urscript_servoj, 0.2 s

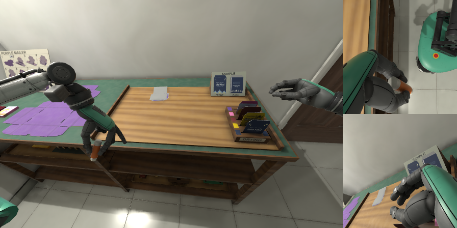R joints 50 25 -1 72 99 -70 15, 652 -187 948, -12 98 -16, 99 13 7, 7, tips 14 29 124, 24 51 125, 6 50 125, -10 43 56, -21 42 51. L joints 83 95 -65 125 112 -94 -12, 309 330 890, -58 21 -79, -48 70 53, 12, tips 16 -32 124, 21 -59 127, 4 -58 126, -23 -133 110, -20 -37 55. Torso joints 159. Base. Head 18 29. Camera 190 28 1204, 69 27 -67, 30 -95 -7
servoj([0.8768, 0.4412, -0.0214, 1.2614, 1.7297, -1.2234, 0.2547]) # right
rq_move(237) # right
set_thumb([0.014, 0.029, 0.124]) # right
set_index([0.024, 0.051, 0.125]) # right
set_middle([0.006, 0.050, 0.125]) # right
set_ring([-0.010, 0.043, 0.056]) # right
set_little([-0.021, 0.042, 0.051]) # right
servoj([1.4488, 1.6541, -1.1328, 2.1809, 1.9533, -1.6351, -0.2096]) # left
rq_move(224) # left
set_thumb([0.016, -0.032, 0.124]) # left
set_index([0.021, -0.059, 0.127]) # left
set_middle([0.004, -0.058, 0.126]) # left
set_ring([-0.023, -0.133, 0.110]) # left
set_little([-0.020, -0.037, 0.055]) # left
set_torso([0.159])
set_base([0.000, 0.000, 0.0000])
set_head([0.3153, 0.5109])

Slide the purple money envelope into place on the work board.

rq_move(207) # right
set_thumb([0.053, 0.052, 0.116]) # right
set_index([0.030, 0.099, 0.126]) # right
set_middle([0.007, 0.081, 0.132]) # right
set_ring([-0.010, 0.038, 0.070]) # right
set_little([-0.020, 0.040, 0.054]) # right
rq_move(255) # left
set_thumb([0.017, -0.043, 0.121]) # left
set_index([0.021, -0.051, 0.124]) # left
set_middle([0.004, -0.053, 0.123]) # left
set_base([0.000, 0.000, -0.0001])
